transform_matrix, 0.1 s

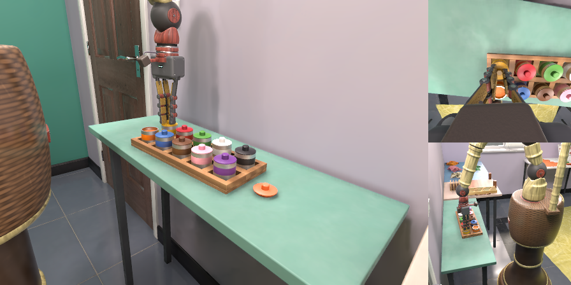R 517 28 75, 0 0 -100, 28 -96 0, 14. Camera 184 -646 275, 56 75 -35, 81 -59 4
matrix: 0.961 0.278 0.000 0.517 0.278 -0.961 -0.002 0.028 -0.001 0.002 -1.000 0.075; gripper: 0.014

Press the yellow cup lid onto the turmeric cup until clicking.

matrix: 0.961 0.278 -0.002 0.517 0.278 -0.961 -0.004 0.029 -0.003 0.003 -1.000 0.076; gripper: 0.028
